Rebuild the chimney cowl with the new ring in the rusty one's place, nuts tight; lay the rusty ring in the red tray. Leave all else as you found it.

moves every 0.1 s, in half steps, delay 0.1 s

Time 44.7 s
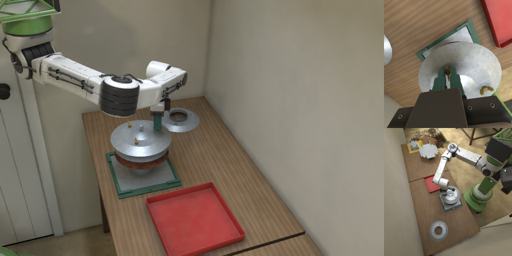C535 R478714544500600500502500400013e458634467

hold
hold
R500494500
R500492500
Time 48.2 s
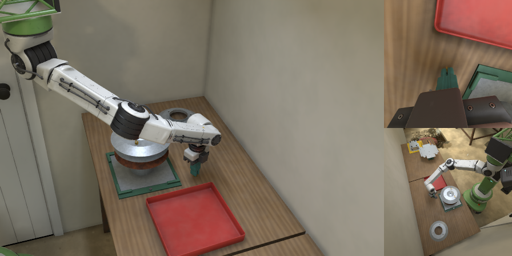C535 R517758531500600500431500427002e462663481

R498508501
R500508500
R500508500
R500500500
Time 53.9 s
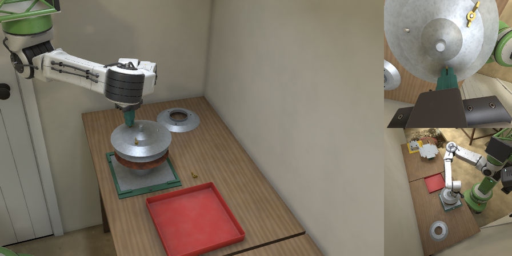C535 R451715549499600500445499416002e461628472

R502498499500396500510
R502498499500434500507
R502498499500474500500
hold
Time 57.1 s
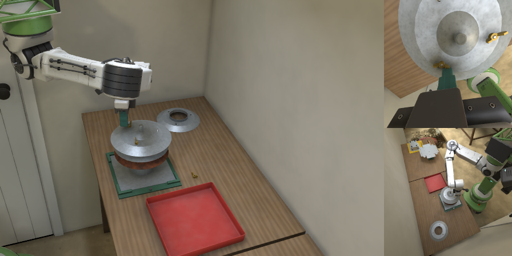C535 R446714546500600500503500400000e460624471

R544500495
R546500507
R537498518
R522498531
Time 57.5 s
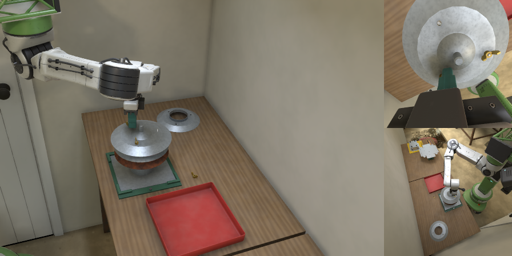C535 R455714545499600500502500400000e458623469

R506500540
R489500541e524516537
R476498530
R463498516
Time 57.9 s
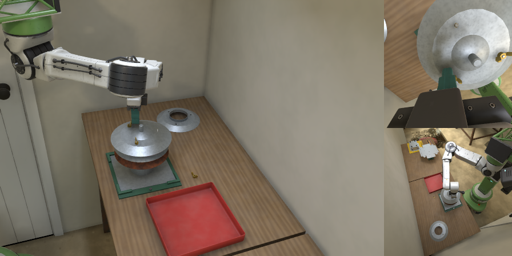C535 R455714552500600499502499400000e463625476

R456500505
R454500493
R461500483
R478498469
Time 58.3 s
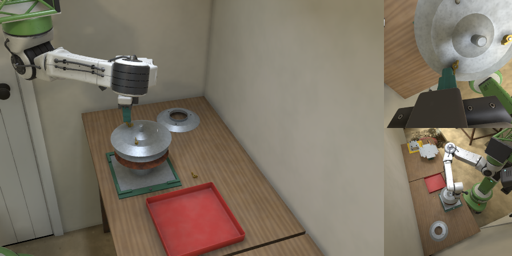C535 R447714553500600500503500400000e464625478

R494498460
R511498459
R523500466
R536500483
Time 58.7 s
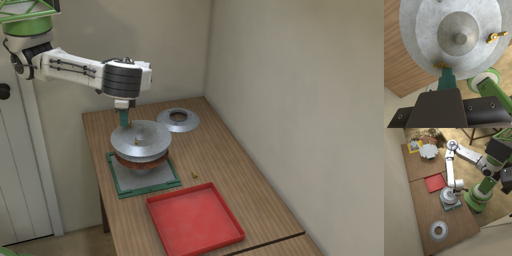C535 R446714545500600500503500400000e460624471

R544500495
R546500507
R537498518
R520498532
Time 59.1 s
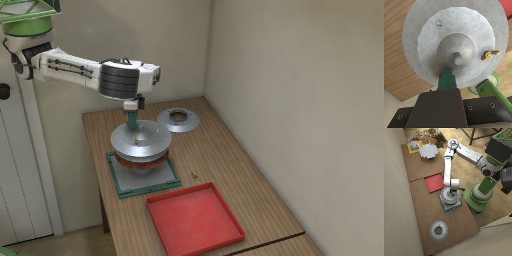C535 R454714544499600500502500400000e458623469

R506500540
R489500539
R476500530
R464498517
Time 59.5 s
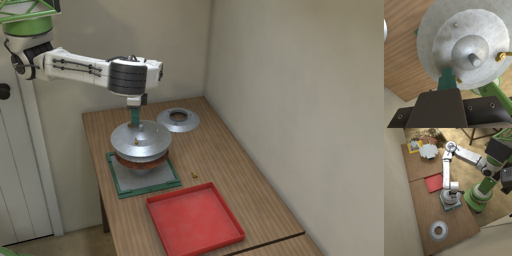C535 R455714552500600499502499400000e463624476

R456498505
R454498493
R463500482
R478500469
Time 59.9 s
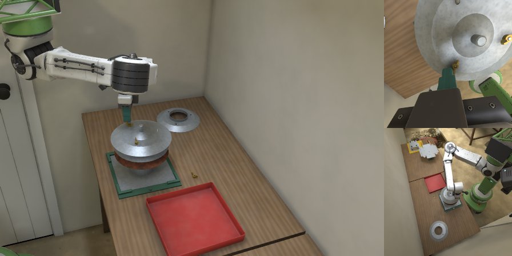C535 R447714553500600500503500400000e464624479

R494500460
R508500458
R523498466
R536498483
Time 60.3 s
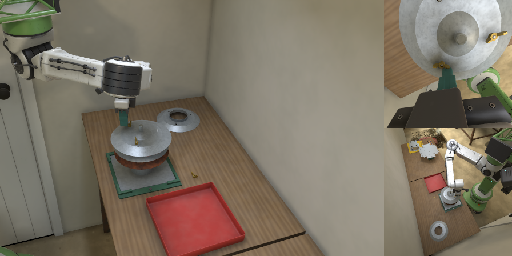C535 R446714546500600500503500400000e460623471

R544500495
R546500507
R537500518
R520498532
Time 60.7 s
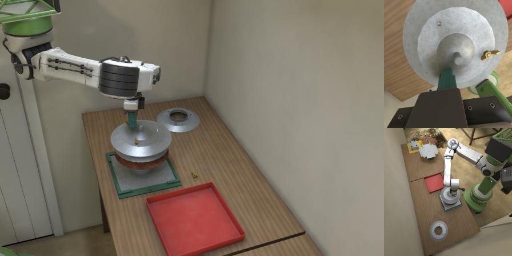C535 R455714545499600500502500400000e458622469

R504498541
R489498541
R476500532
R464500517
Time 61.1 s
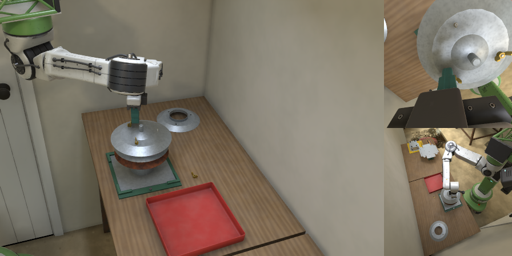C535 R455714552500600499502499400000e463623476

R456500505
R456498493
R463498482
R478500469
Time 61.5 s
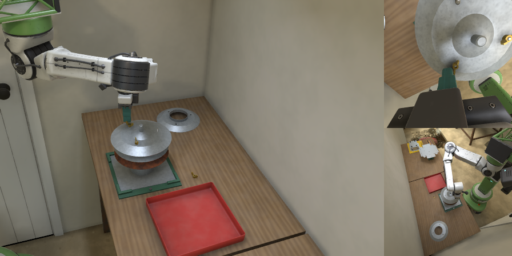C535 R448714553500600500503500400000e464623479

R494500460
R510500457
R524500468
R536500483
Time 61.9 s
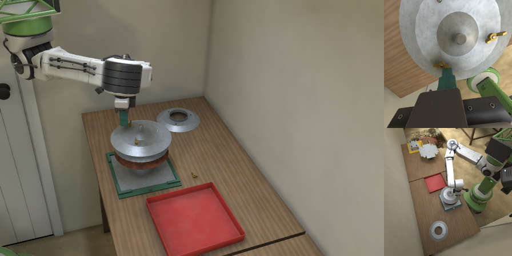C535 R446714545500600500503500400000e460622472

R544498495
R544498507
R534500515
R520500511
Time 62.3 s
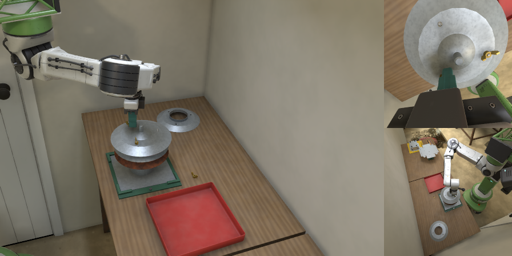C535 R455714545499600500503500400000e458621470

hold
R501498502
hold
hold
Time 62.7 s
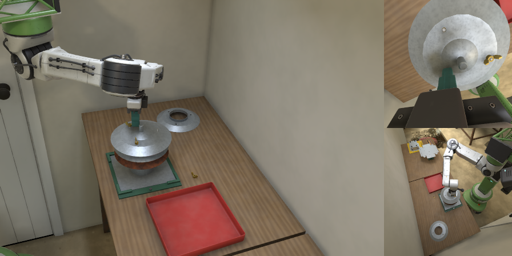C535 R457714546499600500502500400000e459621471

hold
R498488501500500500514
R496478501500500500518
R485480507e500494500
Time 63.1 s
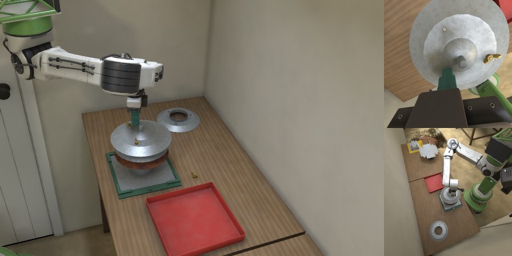C535 R457712546500600500503500400000e459621471

R476492510
R472502513
R476508511
R487516506
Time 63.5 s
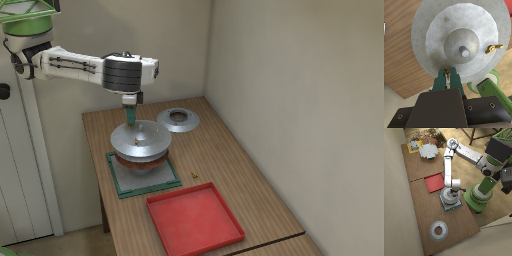C535 R452711548500600500503500400017e460620472

R494520502
R498514501
hold
hold
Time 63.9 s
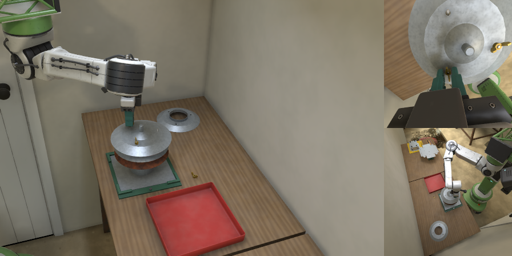C535 R451714549500600500502500400018e462623474

R500498500500500500482
hold
hold
hold
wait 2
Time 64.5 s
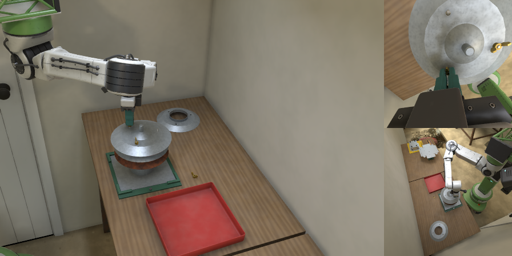C535 R451714549500600500502500400008e462622474

hold
hold
R500496500
R500492500
hold
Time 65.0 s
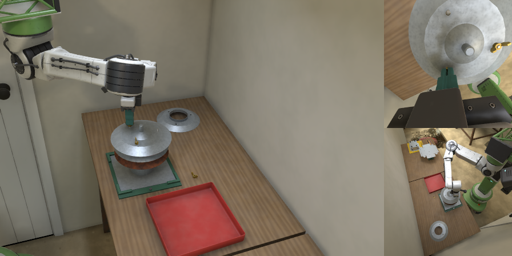C535 R451714549500600500502500400002e461622474

hold
hold
R496480501500502500500
R490460507500504500500
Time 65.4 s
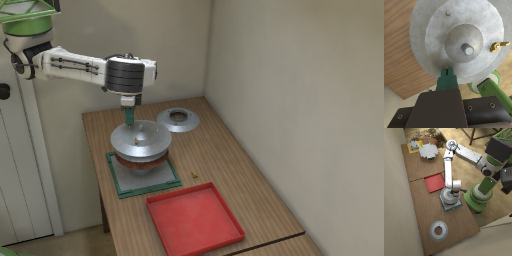C535 R451713549500600500502500400002e461622474

R468458526500508500500
R447470545500512500500
R430490559500514500500
R424508561500514500500
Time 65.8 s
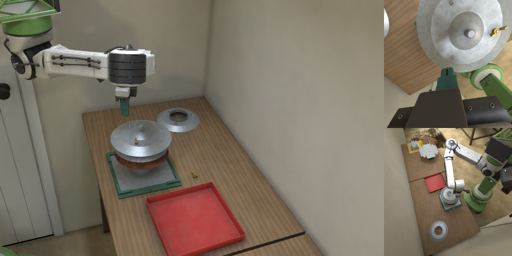C535 R444705554500600500497500400002e464617480

R428534560500516500500
R435556553500518500500
R448576541500516500500
R461588531500516500500
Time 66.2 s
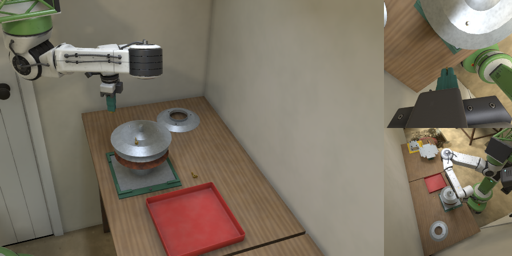C535 R429712566500600499485499401002e473625503

R473596521502516499500
R479600515502514499500e500592534
R486602510500512500500e495592518
R494600506500510500500
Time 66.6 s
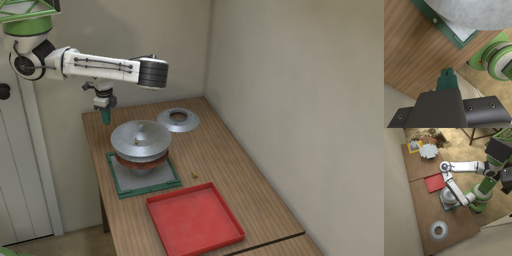C535 R423732572500600500474500403002e475643516

R496588501500508500500
R500574500
R500560500502502499500
R500550500
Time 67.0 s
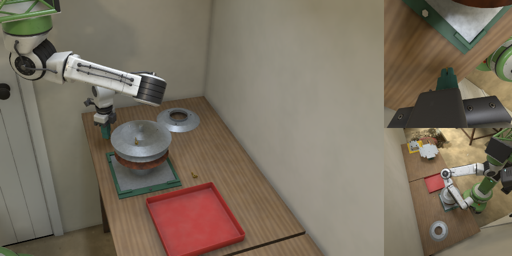C535 R422750572500600499469499405002e473658518

R500534500
R500518500500500500516
hold
hold
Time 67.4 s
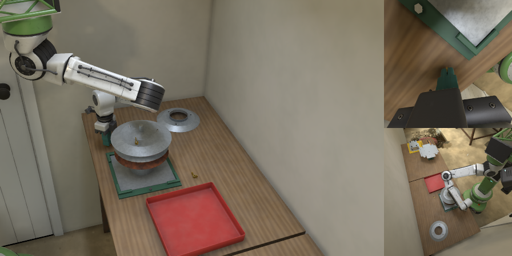C535 R422760572500600500468500405002e472663518

hold
hold
hold
hold
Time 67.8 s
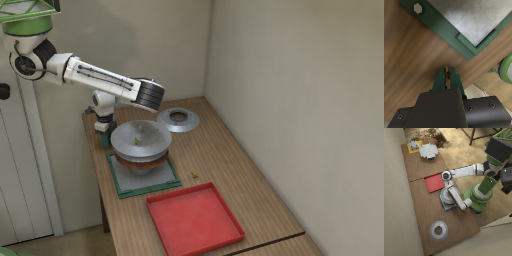C535 R422760572500600500468500405018e472663518

hold
R500478500
R500452500
R500426500500506500500e511458488
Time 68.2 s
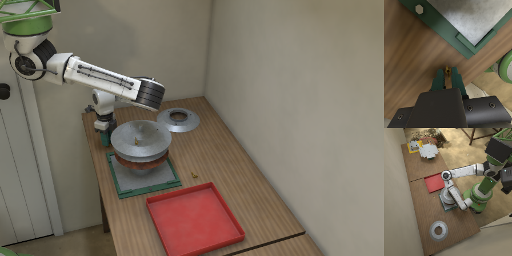C535 R422757572500600500468500405018e472662518

R500410500500512500500e509456483
R503402495498516501500
R506396492498520501500
R509394489500524500500
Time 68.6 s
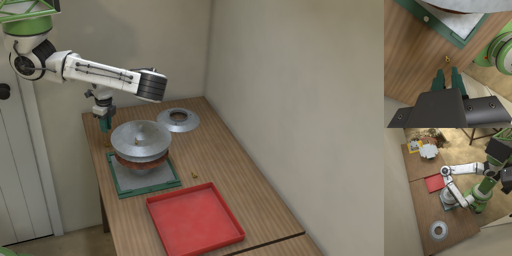C535 R422738572500600500459500409018e474652515

R512396484500524500500
R520400475500526500500
R529404464500530500500
R539418450500532500500
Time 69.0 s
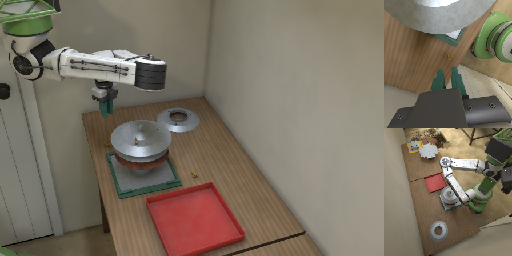C535 R426716568500600500443500418018e474637507

R548434439500532500500e460448383
R557458426501530502500
R563478418501528502500
R566492415500526500500
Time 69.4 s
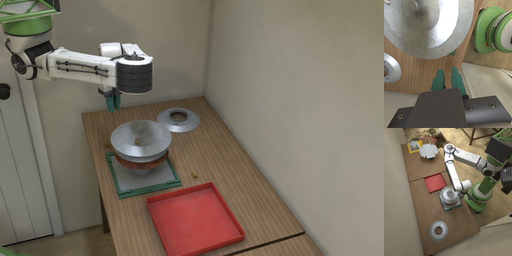C535 R436704554500600500426500433018e466625482

R566498415498526499500
R566500415498526501500
R565502417500526500500
R560512421499526498500
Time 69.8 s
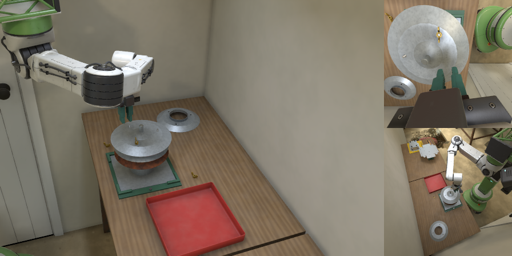C535 R451703536499600500414499448018e450622459

R552526430499524498500
R536538453500520500500
R518544478500514500500
R505540494
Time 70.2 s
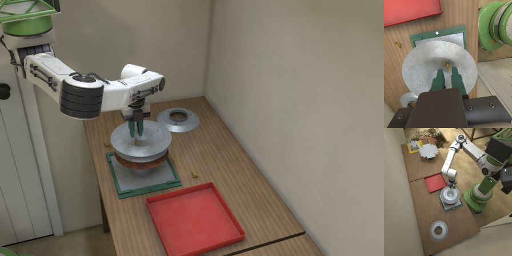C535 R460709523499600500407500463018e439624448

R501530498
R500516500
hold
hold
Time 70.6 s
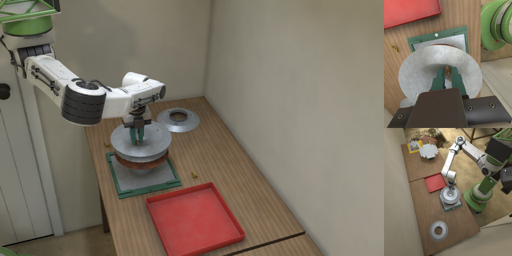C535 R461715523500600500407500465018e439629448

R500498500500502500482
hold
hold
hold
hold
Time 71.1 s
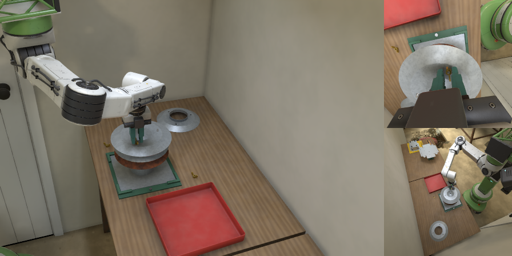C535 R461715523500600500406500465018e440629448

hold
hold
hold
hold
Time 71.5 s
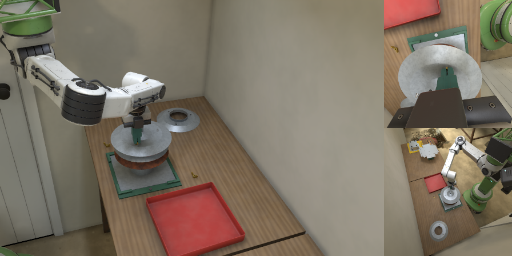C535 R461715523500600500406500465002e439629448

hold
R501500502500454500500
R501500502500410500500
R501500502500390500500
R500500500500388500500e503490503
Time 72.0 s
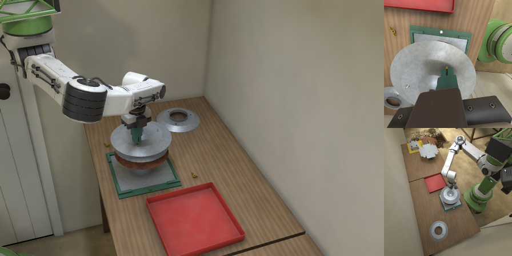C535 R461715523499600500428499430002e440627449

R500500500502388499500
R500500500502396499510
R500500500500436500507
R500500500500476500500
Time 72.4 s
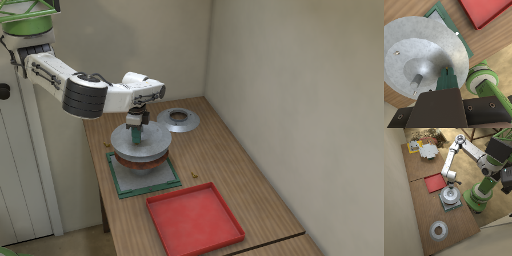C535 R461715523500600500490500400002e440625449

hold
hold
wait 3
R500486500
R501476498
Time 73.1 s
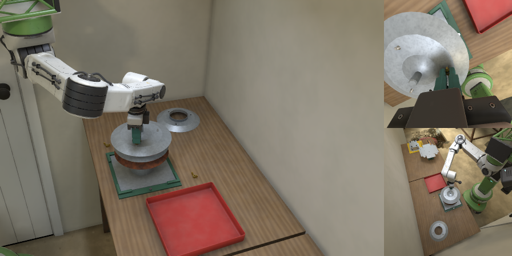C535 R461715523500600500501500400008e440624449

R500480485
R500492473500500500492
R499508475
R504520486
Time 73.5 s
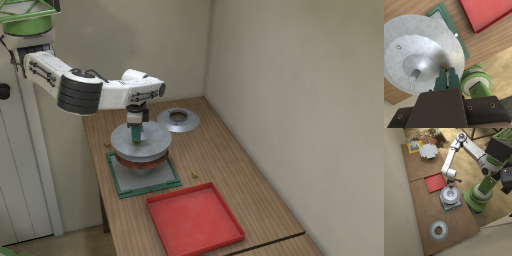C535 R461711520500600500501500400008e437621447

R523518501
R538510516
R530502530
R510500539
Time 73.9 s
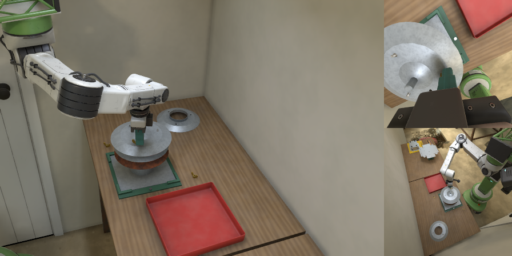C535 R465715520500600500501500400000e439624448

R491498540
R476500532
R464500517
R455498503
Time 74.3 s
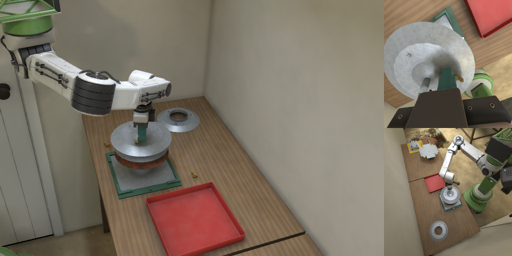C535 R464715527500600500501500400000e445625453

R454498493e483502484
R461500483
R478500469
R494498460
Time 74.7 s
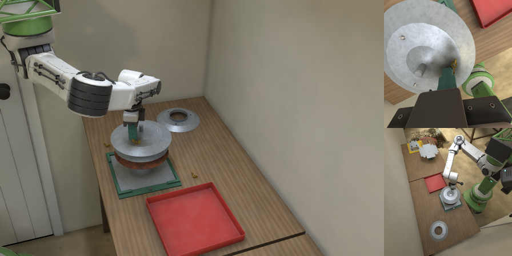C535 R456715526500600500501500400000e442625451

R509498460
R524500468
R536500483
R544500495
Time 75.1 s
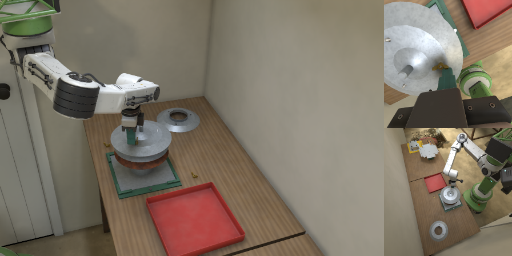C535 R457715519500600501501501400000e436623446

R546500507
R537498518
R521498529
R506500540
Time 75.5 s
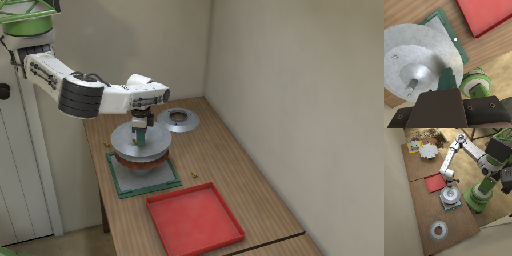C535 R466714520500600500501500400000e439624448

R489500541
R476498530
R463498516500500500500
R456500505
